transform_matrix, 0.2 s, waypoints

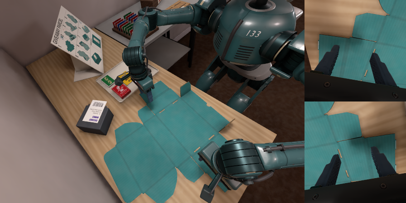R 542 -86 98, 0 9 -100, 1 -100 -9, 59. L 543 287 97, -1 -9 -100, 0 -100 9, 60. Base. Camera 690 275 617, -24 -50 -83, -81 58 -12
right matrix: 1.000 0.008 -0.005 0.542 0.008 -0.996 0.085 -0.086 -0.004 -0.085 -0.996 0.098; gripper: 0.059
left matrix: 1.000 -0.001 -0.009 0.543 -0.002 -0.996 -0.086 0.287 -0.009 0.086 -0.996 0.097; gripper: 0.060
base: 0.000 0.000 0.000

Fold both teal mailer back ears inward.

right matrix: 1.000 0.008 0.003 0.575 0.008 -0.996 0.084 -0.078 0.003 -0.084 -0.996 0.074
left matrix: 1.000 -0.001 -0.002 0.574 -0.001 -0.997 -0.082 0.278 -0.002 0.082 -0.997 0.072
